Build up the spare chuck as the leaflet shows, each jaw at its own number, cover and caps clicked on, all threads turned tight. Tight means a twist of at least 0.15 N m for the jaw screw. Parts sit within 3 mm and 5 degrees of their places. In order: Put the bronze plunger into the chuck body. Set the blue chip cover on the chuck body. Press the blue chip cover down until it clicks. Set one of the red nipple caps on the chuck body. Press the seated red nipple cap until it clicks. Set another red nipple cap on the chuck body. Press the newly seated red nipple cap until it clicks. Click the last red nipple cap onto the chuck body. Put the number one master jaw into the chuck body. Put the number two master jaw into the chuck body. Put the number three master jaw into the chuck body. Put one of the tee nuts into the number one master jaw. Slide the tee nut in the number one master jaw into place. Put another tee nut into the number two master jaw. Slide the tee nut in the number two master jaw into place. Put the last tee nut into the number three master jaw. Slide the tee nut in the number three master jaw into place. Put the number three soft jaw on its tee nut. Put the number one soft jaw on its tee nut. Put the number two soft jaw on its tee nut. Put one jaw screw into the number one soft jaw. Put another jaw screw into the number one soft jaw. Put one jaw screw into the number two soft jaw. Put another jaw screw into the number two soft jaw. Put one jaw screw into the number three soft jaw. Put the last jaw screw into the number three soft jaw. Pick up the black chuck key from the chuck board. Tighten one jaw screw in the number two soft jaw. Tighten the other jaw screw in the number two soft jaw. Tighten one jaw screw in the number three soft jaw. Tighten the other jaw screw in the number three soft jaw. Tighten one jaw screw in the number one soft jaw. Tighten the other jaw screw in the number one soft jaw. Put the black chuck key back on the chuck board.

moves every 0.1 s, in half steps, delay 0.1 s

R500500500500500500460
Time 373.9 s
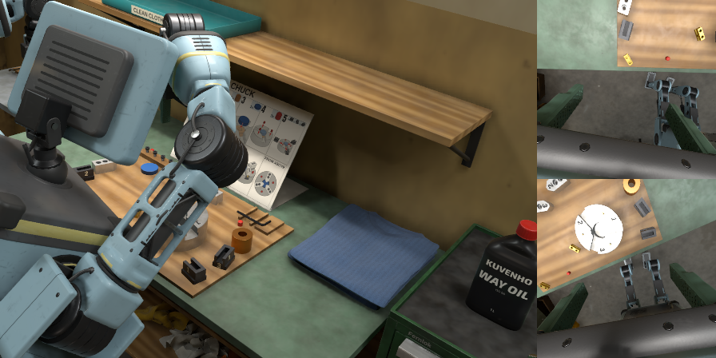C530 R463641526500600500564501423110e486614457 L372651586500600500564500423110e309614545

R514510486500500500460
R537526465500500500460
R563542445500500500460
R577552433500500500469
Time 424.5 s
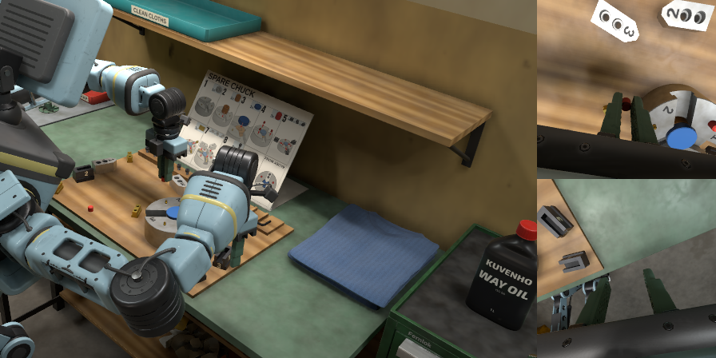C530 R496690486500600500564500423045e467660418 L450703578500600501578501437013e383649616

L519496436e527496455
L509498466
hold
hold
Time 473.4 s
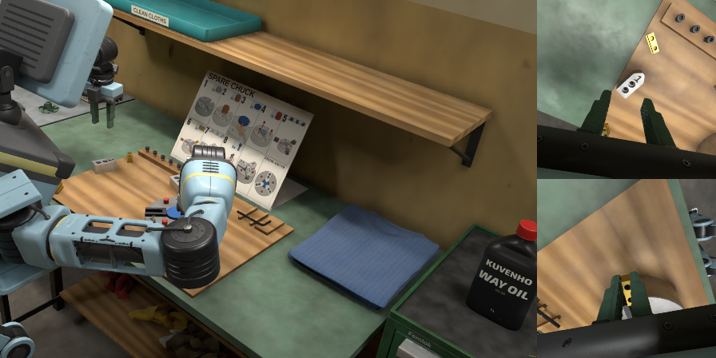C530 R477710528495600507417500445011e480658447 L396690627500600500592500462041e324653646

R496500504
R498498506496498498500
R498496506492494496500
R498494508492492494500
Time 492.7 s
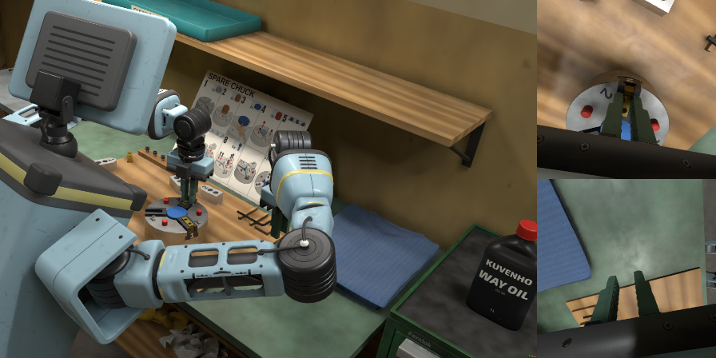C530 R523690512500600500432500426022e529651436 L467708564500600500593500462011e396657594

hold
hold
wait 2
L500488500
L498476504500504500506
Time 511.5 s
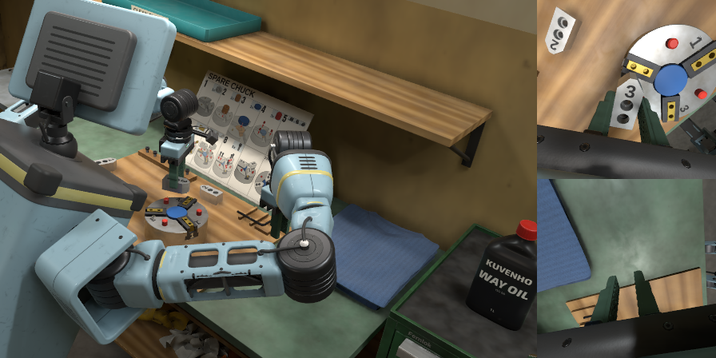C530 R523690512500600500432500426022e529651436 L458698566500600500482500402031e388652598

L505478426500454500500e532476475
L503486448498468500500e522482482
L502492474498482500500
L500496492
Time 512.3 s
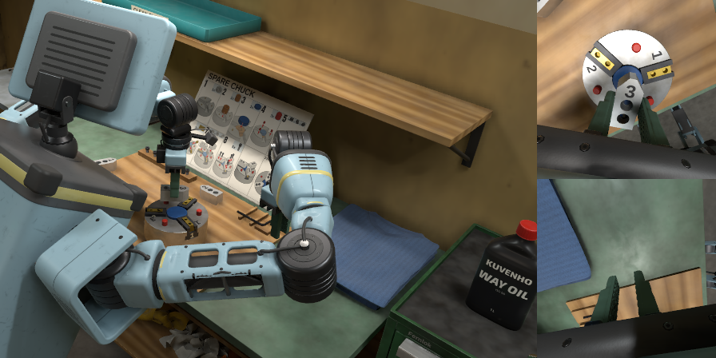C530 R523690512500600500432500426022e529651436 L459694551500600500513500401031e395646593

L452518495
L470528497
L488534498
L498528498
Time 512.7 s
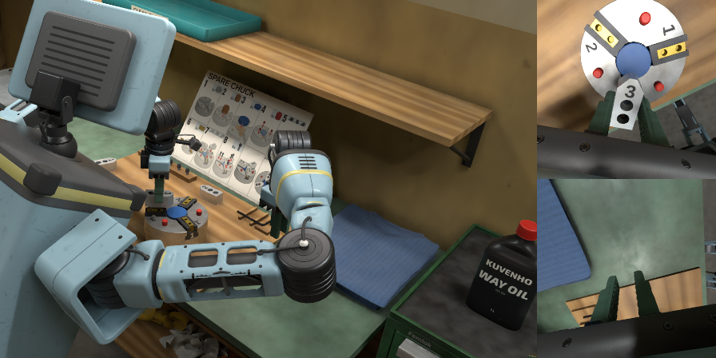C530 R523690512500600500432500426022e529651436 L450699550500600500513500401031e389648596

L500516500
hold
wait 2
L500500500
L500502500
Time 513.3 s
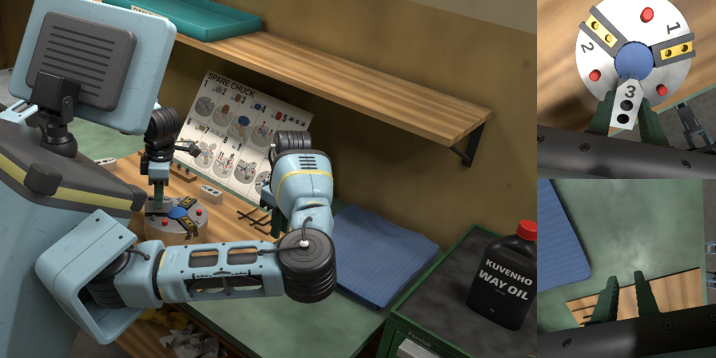C530 R523690512500600500432500426022e529651436 L450702550500600500513500401031e389651597

L500502500
L500502498
hold
L500500498
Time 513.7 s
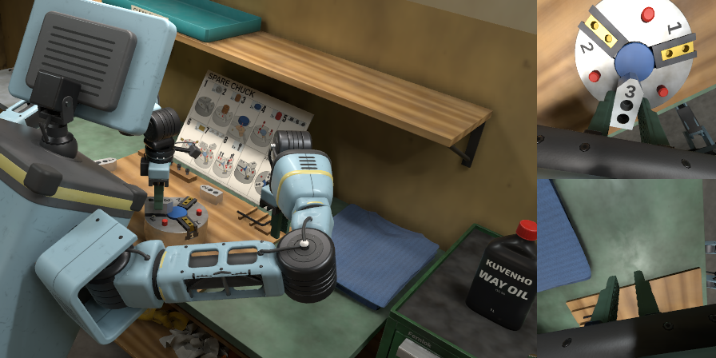C530 R523690512500600500432500426022e529651436 L450703550500600500513500401031e389651597

L500498500
L500498502
hold
L500500500
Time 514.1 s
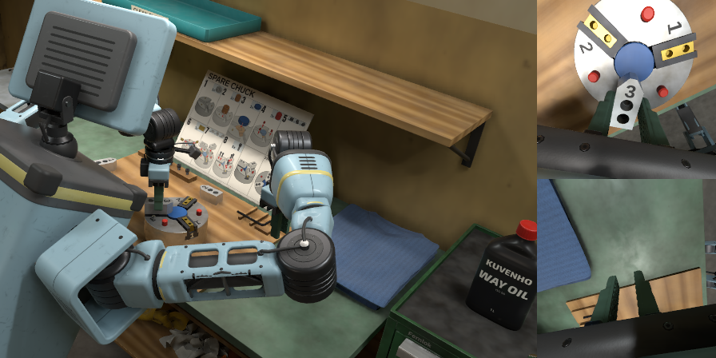C530 R523690512500600500432500426022e529651436 L450704550500600500513500401031e389651597

hold
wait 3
L500500500500500500516
hold
hold
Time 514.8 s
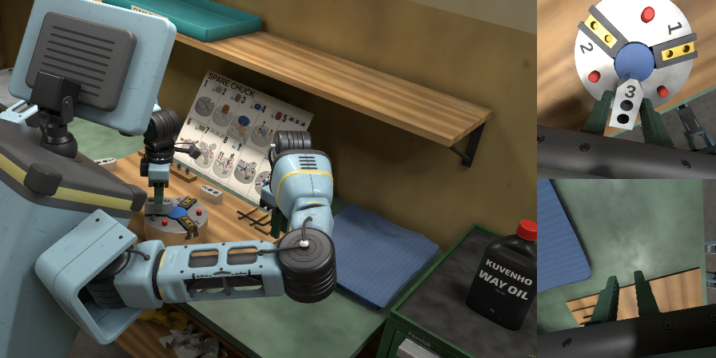C530 R523690512500600500432500426022e529651436 L450704550500600500513500401045e389651597

hold
R506500504 L500496500
R532500521 L500480500
R565500541 L498462502500504500500
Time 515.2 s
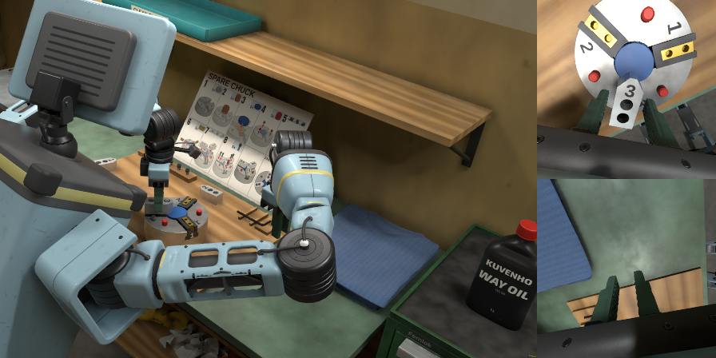C530 R524690513500600500432500426022e529651436 L450703550500600500513500401047e389651597

R589500558 L488456518500520500500
R599500564500500500500 L475460536500536500500e462484513
R585500556 L461482555500556500500
R561500541 L451504567500570500500
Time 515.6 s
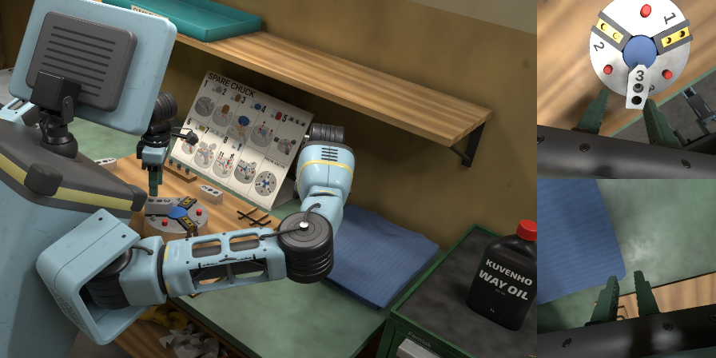C530 R543690525499600500432499426022e529651448 L446694555500600500493500400047e385648598

R532500521 L447516573500578500500
R512500508 L447516571500578500500
L447516571502578500500e426526519
L449516571502578500500e422520515
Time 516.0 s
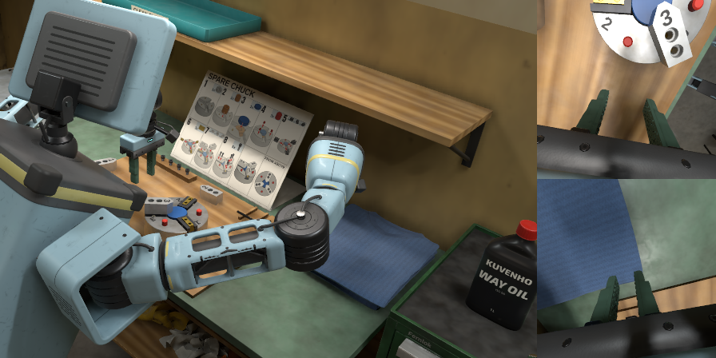C530 R550691529500600500432500426022e528651456 L435697570500600500440500420047e369655605

L449514573500578500500
L447516573500578502500
L449516573502578500500
L449514573502580500500
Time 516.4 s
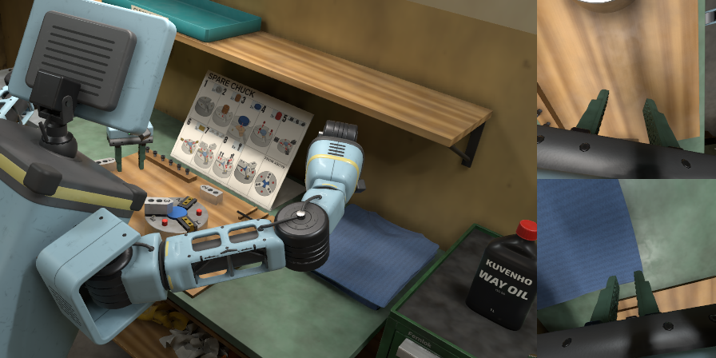C530 R549691529500600500432500426022e528651456 L423701586500600500406500467047e353660607

L447514573500578500500
L447516573500578500500e436510491
L447516573502580500500e442508491
Re498498500 L449516571502578500500e448508487
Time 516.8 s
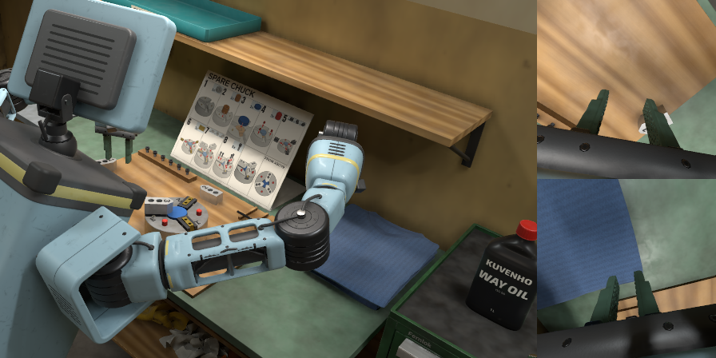C530 R549690529500600500432500426022e528651456 L412704602500600500403500525047e338665607

L449516571500578500500
L451510571500576500500
L459514557500562500500
L473508541502544500500
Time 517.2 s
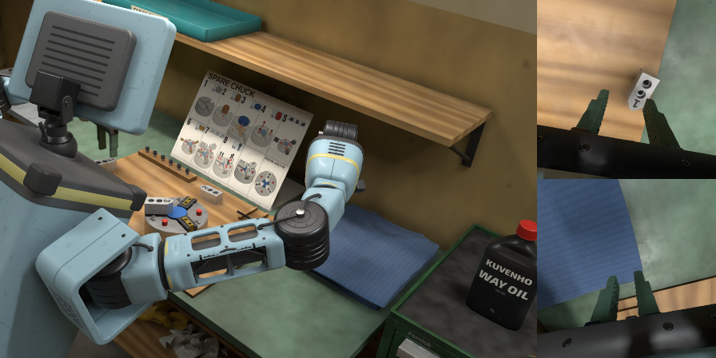C530 R549690529500600500432500426022e528650456 L400707617500600499431500573047e327667604

L484504522502524500500
hold
L500500500500502500500
hold
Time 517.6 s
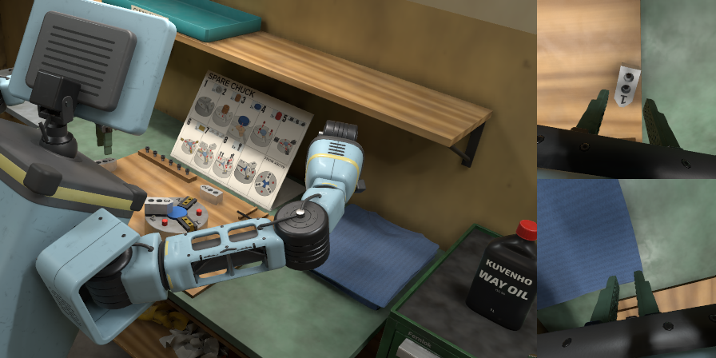C530 R549691529500600500432500426022e528651456 L398708621500600500444500583047e324668603

hold
L502530498
L502558498
L500564500
L500548500
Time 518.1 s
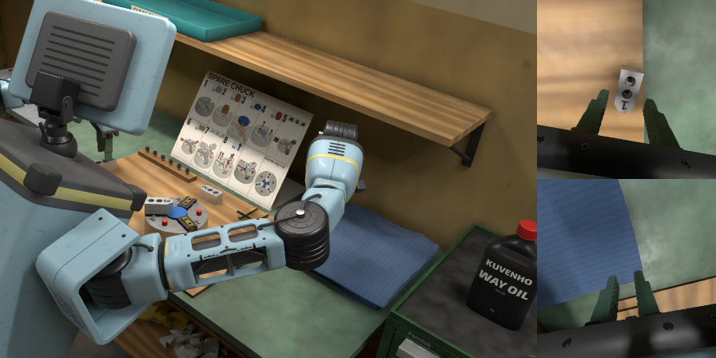C530 R549691529500600500432500426022e528651456 L398714621500600500444500583047e324670603

L500528500
hold
hold
L498500500500498500460
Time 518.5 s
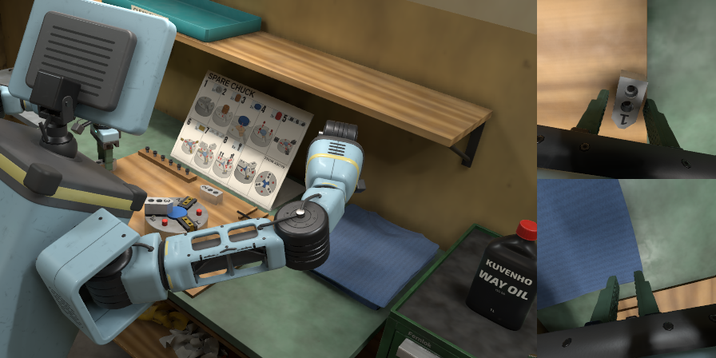C530 R549690529500600500432500426022e528651456 L398721621500600500444500583047e323672603

L500500500500498500460
L500500500500500500460
hold
hold
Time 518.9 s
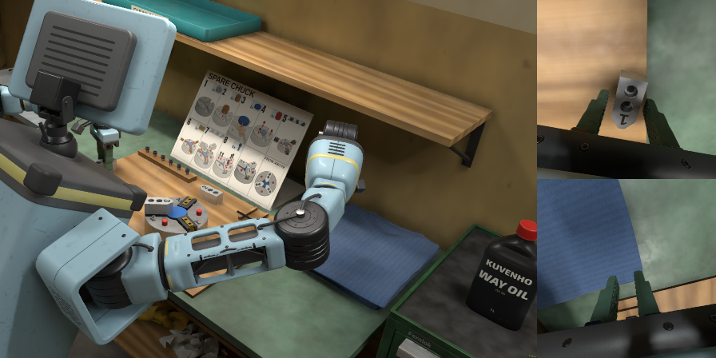C530 R549691529500600500432500426022e528651456 L398721621500600500443500582046e323672603

L500500500500500500461
hold
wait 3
L500490500
L504478496500498500500
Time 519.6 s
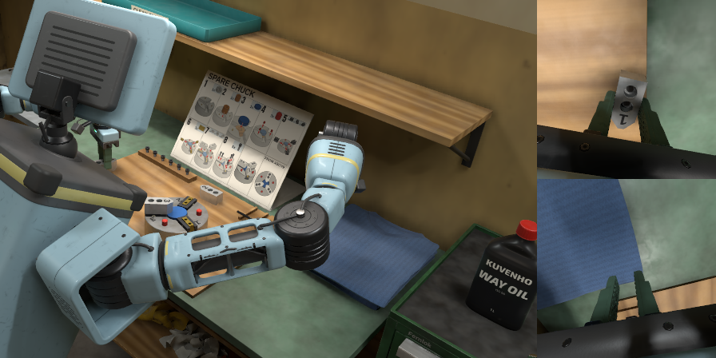C530 R549691529500600500432500426022e528651456 L398721621500600500443500582031e323672603

L520456480500490500500e514480506
L537442457500478500500
L555444437500468500500
L567458423500462500500
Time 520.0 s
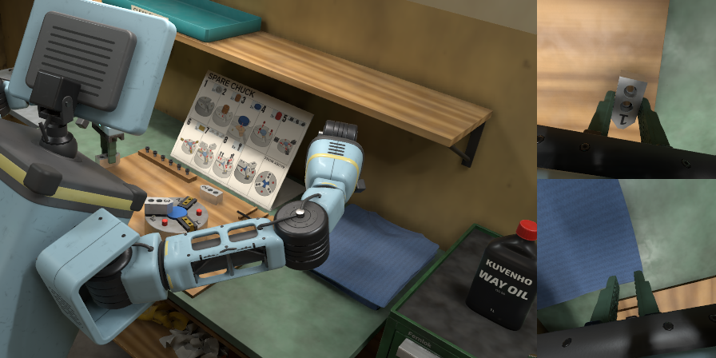C530 R549690529500600500432500426022e528651456 L403712615500600500434500575031e327669604

L569470419500460500500
L571472419500458500500e576480513
L571470419500456500500e584476508
L570470417500456500500e586478504
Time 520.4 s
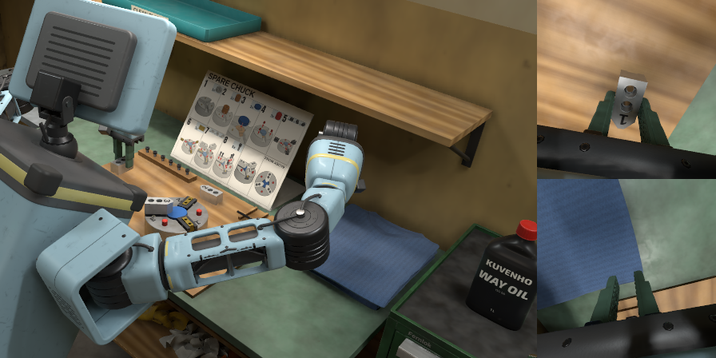C530 R549691529500600500432500426022e528651456 L419705597500600501414500552031e342666607

L569470419498458500500e590478498
L569472419498458500500e592474492
L571470419500458500500e594470486
L571470419500456500500e592468478
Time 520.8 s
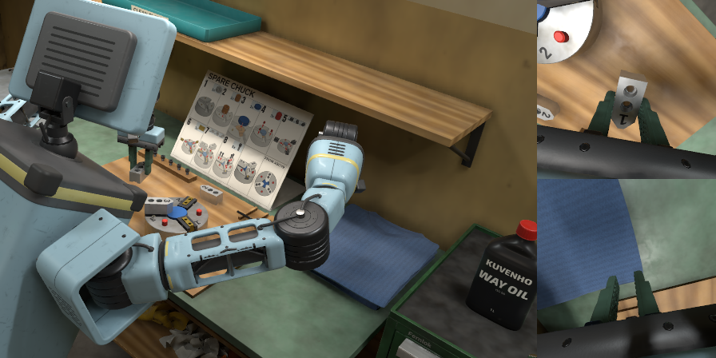C530 R549691529500600500432500426022e528651456 L434699580500600500402500522031e361661607

L570472417500456500500
L570476417500456500500
L568486417500458500500
L571494419500458498500e583476454
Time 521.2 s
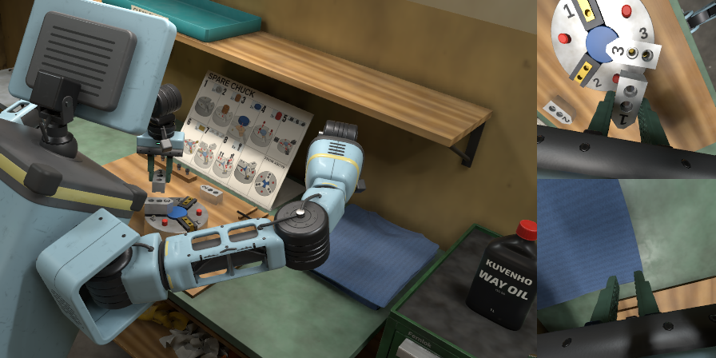C530 R549691529500600500432500426022e528651456 L450694562499600500401499489031e383655601

L570498417500456498500
L570502417500456500500
L571516419500458500500
L567528425500460498500
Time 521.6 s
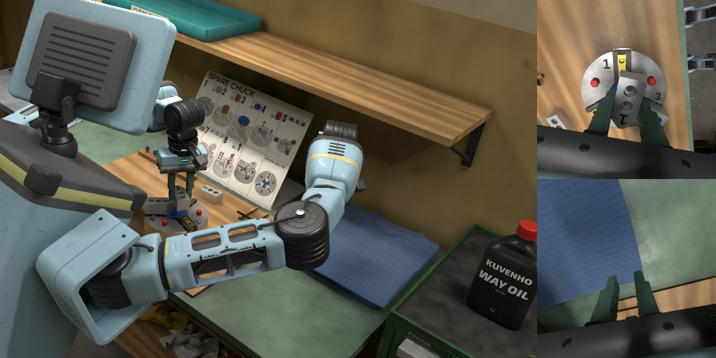C530 R549690529500600500432500426022e528651456 L465694543499600500409499458031e401651589

L551528439500468498500e553502449
L533522457500478500500
L518512480
hold
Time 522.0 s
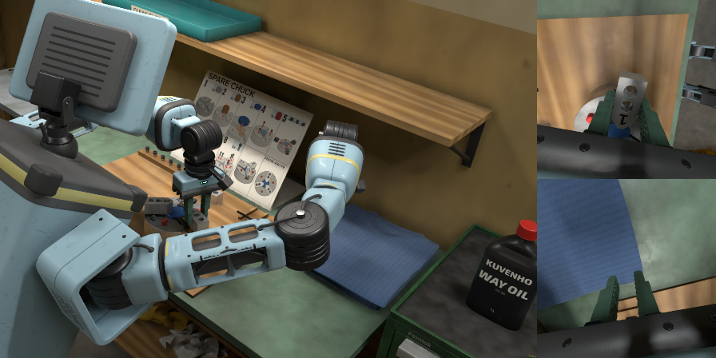C530 R550691529500600500432500426022e528651456 L475700531499600501420500440031e414652578

L500498502500500498500
hold
hold
L488498516498500500500
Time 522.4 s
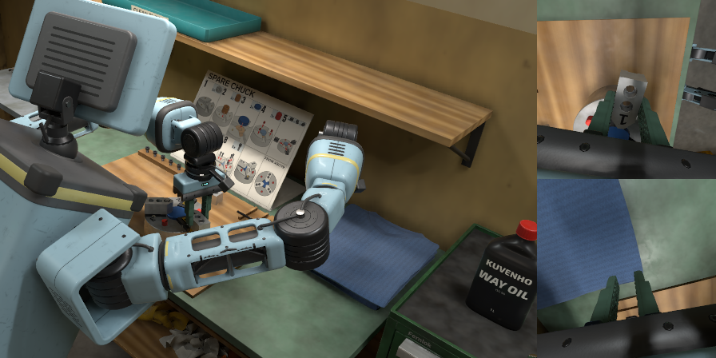C530 R549690529500600500432500426022e528651456 L475701531500600501420500440031e414652578

L475498534
L469496543
L469498541500498500500
L477506530
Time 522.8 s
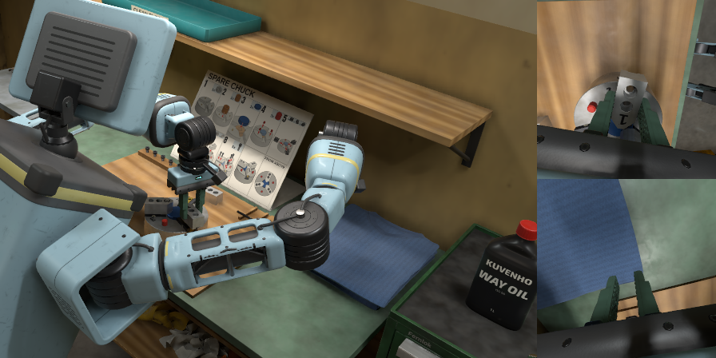C530 R549691529500600500432500426022e528651456 L470701539500600500420500440031e410653583

L486512520
L494510508
L498502502
hold
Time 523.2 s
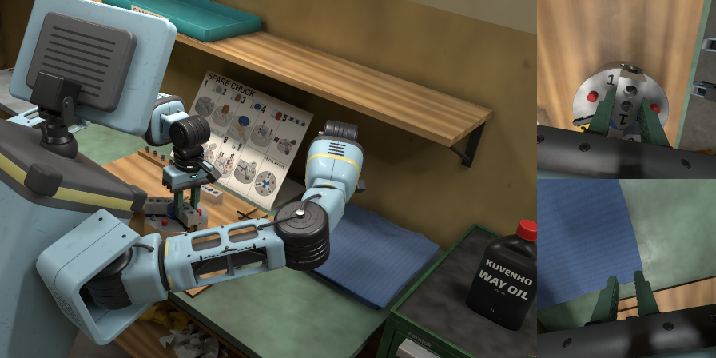C530 R549691529500600500432500426022e528651456 L468703542500600500421500439031e405655587

hold
L498500500
L498502498e498494500
L500502498
L500502500
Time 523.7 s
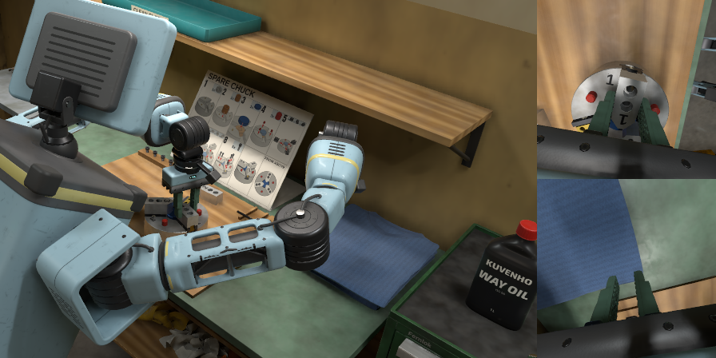C530 R549691529500600500432500426022e528651456 L467703542500600500421500439031e405654587

hold
L502500502
L500498500
L498498496
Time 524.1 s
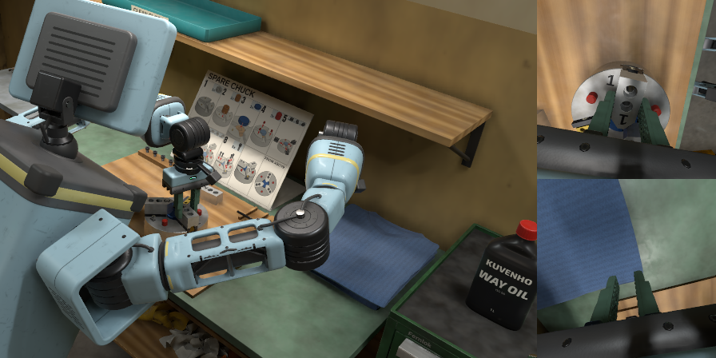C530 R549690529500600500432500426022e528651456 L468704542500600500421500439031e405654587

L498498498
L500500500
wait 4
L500500500500500500516
hold
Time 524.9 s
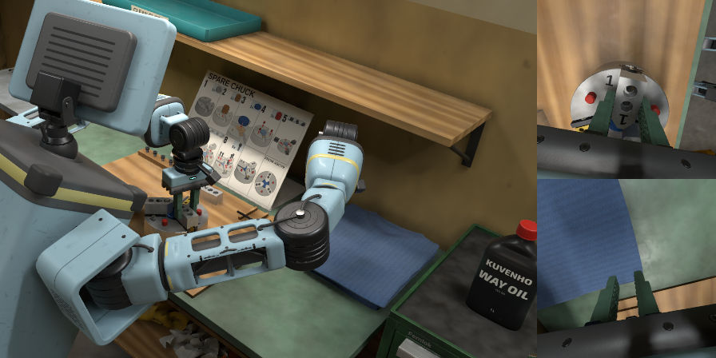C530 R549691529500600500432500426022e528651456 L467704542500600500421500439031e405654587

hold
hold
L500496500
L500478500
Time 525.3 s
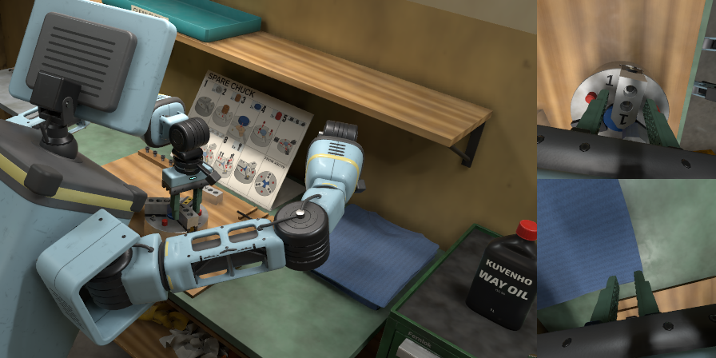C530 R549691529500600500432500426022e528651456 L467704542500600500421500439047e405654587

L502460506
L507458530500496500500
L513468558500492500500
L520496590500486502500e478498516
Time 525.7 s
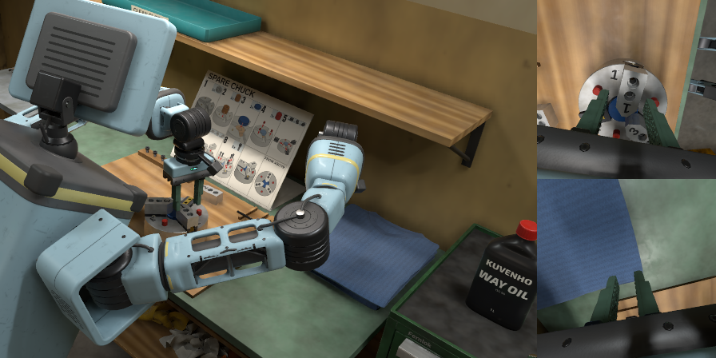C530 R549690529500600500432500426022e528651456 L468697545500600500421500438047e404651587

L524522612500482502500
L524536620500482500500
L524538622502482500500
L526534622502480500500
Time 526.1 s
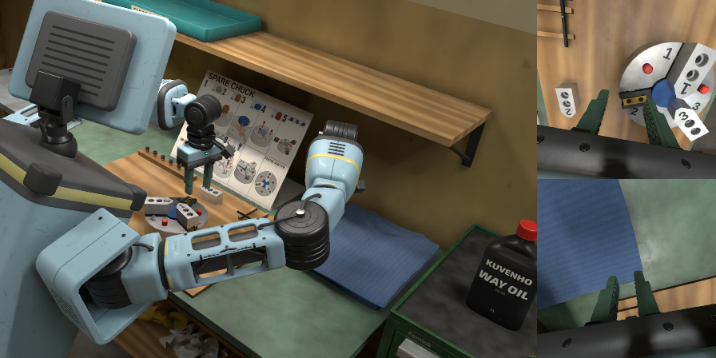C530 R549691529500600500432500426022e528650456 L473700567499600499429499429047e400654591

L526534618502480498500e502518502
L520530596502486498500e506512498
L515518570502490500500
L509506536502494500500
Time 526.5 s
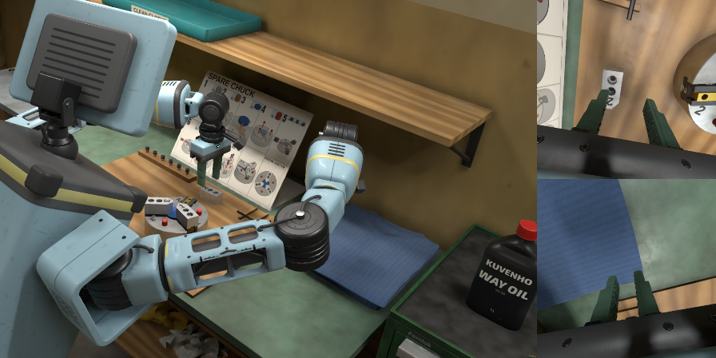C530 R550691529500600500432500426022e528651456 L477707591499600499439499420047e401659592

hold
hold
hold
L502530498500496498500
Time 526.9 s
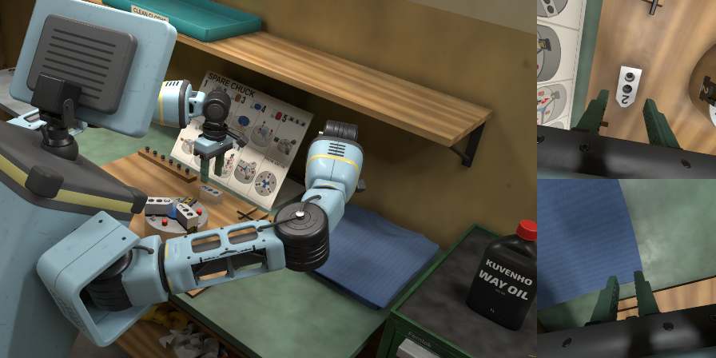C530 R549690529500600500432500426022e528651456 L478708596499600500441499419047e402659591

L502558498500492498500e494524506
L500562498500494500500e496526504
L500546498e498520502
L498532498
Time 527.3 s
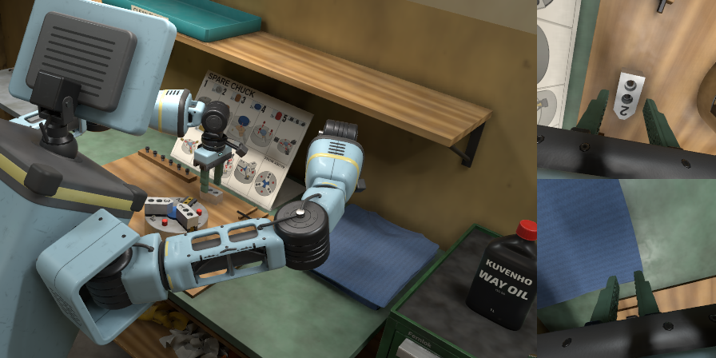C530 R549690529500600500432500426022e528650456 L479717596500600500445500417047e402663592

hold
hold
L500498500500500500460
L500498500500500500460
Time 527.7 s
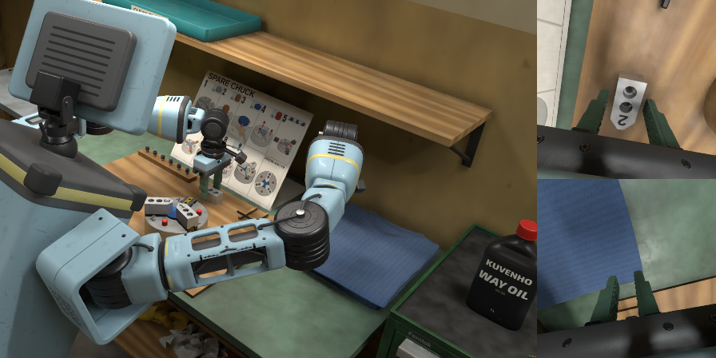C530 R549691529500600500432500426022e528651456 L478721595500600500445500417047e402665592

L500500500500500500460
L500500500
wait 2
L502490500
L500478498500496500500
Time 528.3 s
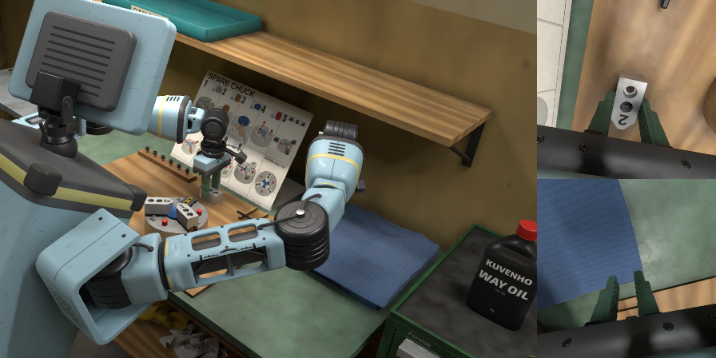C530 R549691529500600500432500426022e528651456 L478721595500600500445500417031e402665592

L498456490500476500500
L492440480500454500500
L489442470500432500500e490464502
L485456462500416500500e488468504
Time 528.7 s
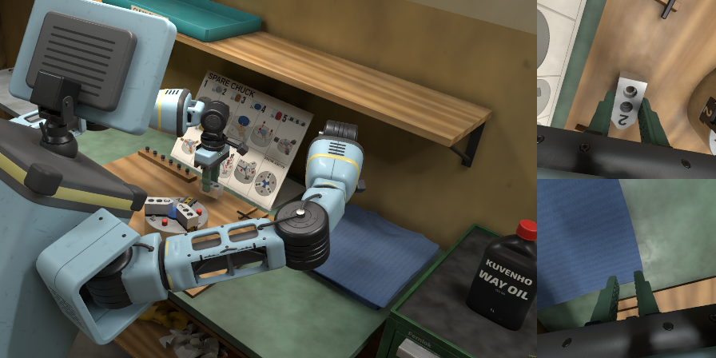C530 R550691529500600500432500426022e528651456 L478713593500600500460500408031e401661592

L485466460500410500500e486476506
L485470460500408500500e488476502
L485466460500408500500e490470500
L483470460498408500500e492472500
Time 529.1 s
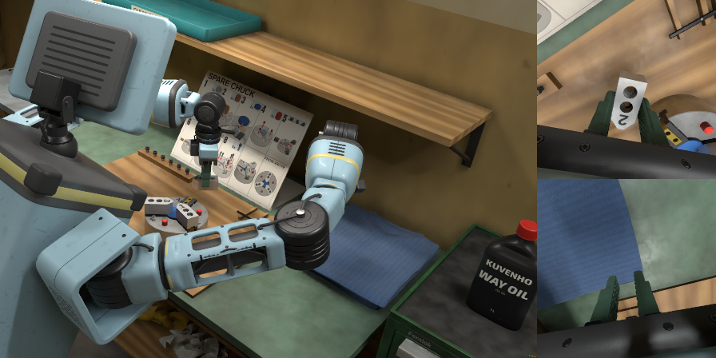C530 R550691529500600500432500426022e528651456 L475705585500600500525500403031e398655593

L485476460500406500500
L485488462500410500500
L487492468500428500500
L492494478498448500500
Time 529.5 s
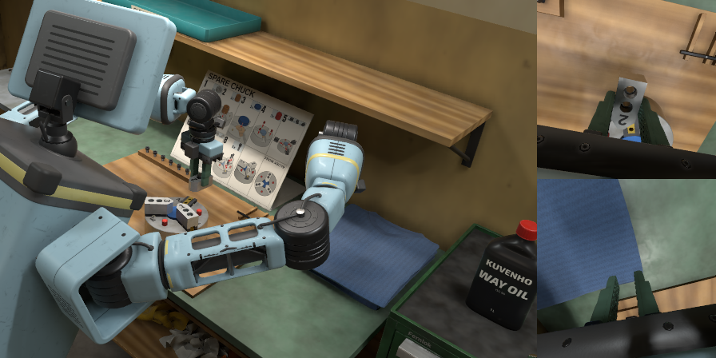C530 R549691529500600500432500426022e528650456 L471701576500600501580500440031e397650593

L496496488498474500500
L500498496500492500500
L500498500
hold
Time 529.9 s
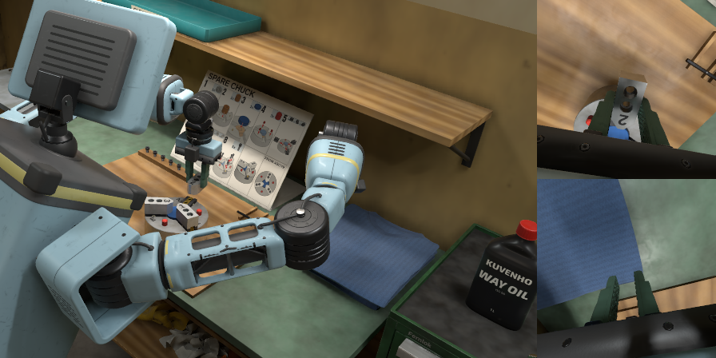C530 R549691529500600500432500426022e528650456 L470700573500600500592500461031e396650593

hold
hold
L492498480e494490500
L485498462e494490500
L481498452e496494500
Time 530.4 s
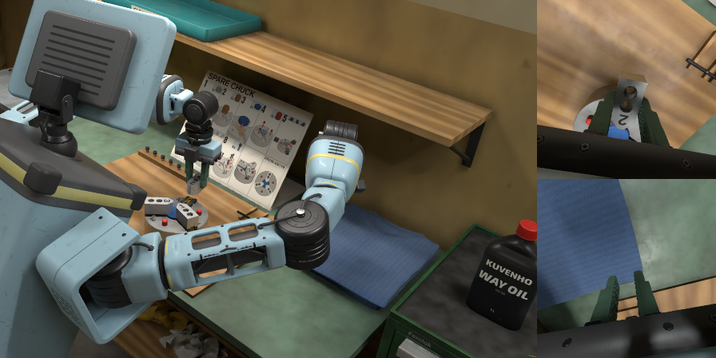C530 R550691529500600500432500426022e528650456 L470700572500600500592500461031e396649593

L481500452e496494500
L485508462e496494500
L490514476
L494510490
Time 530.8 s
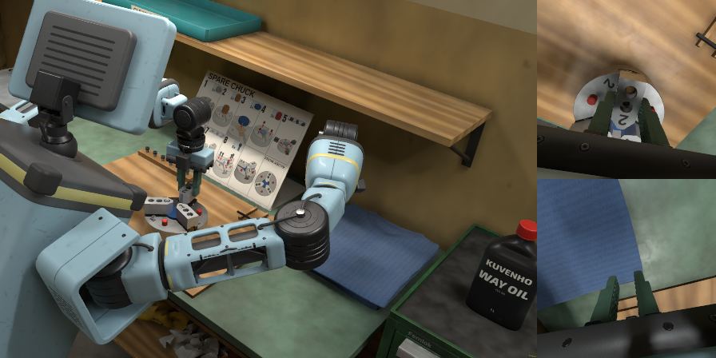C530 R549690529500600500432500426022e528650456 L466701562500600500592500461031e395648593

hold
L500498500
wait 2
L500500500
hold
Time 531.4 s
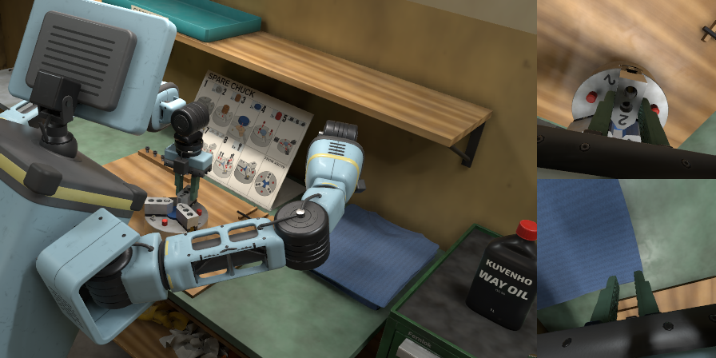C530 R549691529500600500432500426022e528650456 L465703561500600500592500461031e395648593

L500502500
L500502500
hold
L498500500
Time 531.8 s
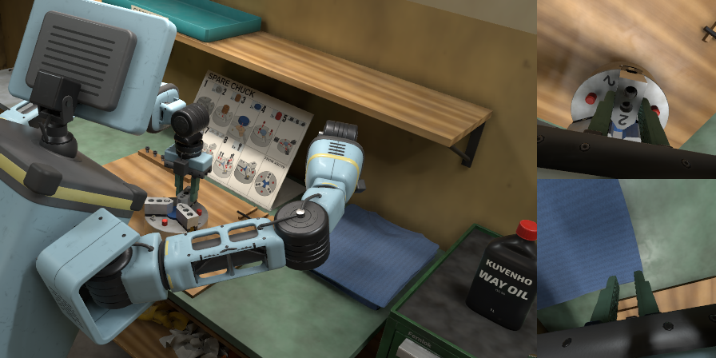C530 R549691529500600500432500426022e528650456 L465704561500600500592500461031e396649593

L500498498
L502498498
hold
L500500500
hold
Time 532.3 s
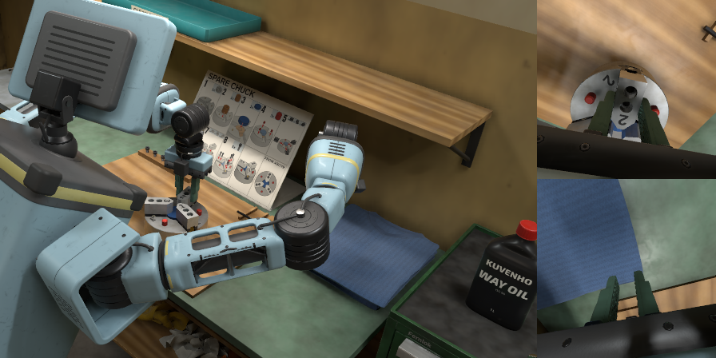C530 R549691529500600500432500426022e528650456 L466704561500600500592500461031e396649593

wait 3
L498500500500500500516
hold
L500500500
hold
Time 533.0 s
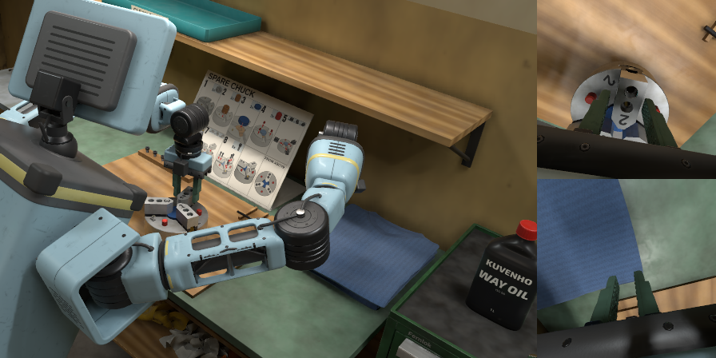C530 R549691529500600500432500426022e528650456 L465704561500600500592500461047e395649593

L500496500
L500478500
L500460504500502500482
L498454518500516500500
